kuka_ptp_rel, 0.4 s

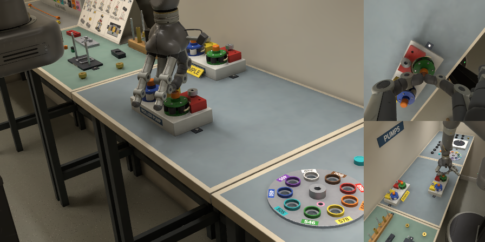R joints -36 46 -47 134 62 39 71, 427 -53 102, 0 0 -100, -89 -46 0, 0, tips 0 -13 158, 30 124 157, 0 9 160, -30 124 157. Torso joints 924. Base. Camera -175 -1113 602, 45 78 -44, 84 -54 -10

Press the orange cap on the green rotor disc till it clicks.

PTP_REL {A1 0.97, A2 0.98, A3 1.23, A4 -0.30, A5 1.86, A6 -0.56, A7 -1.24}
SET_thumb({thumb_x 0.0, thumb_y 0.4, thumb_z -0.3})
SET_index({index_x 0.0, index_y -6.4, index_z 5.3})
SET_middle({middle_x 0.0, middle_y -2.2, middle_z -1.7})
SET_ring({ring_x 0.0, ring_y -6.6, ring_z 5.0})
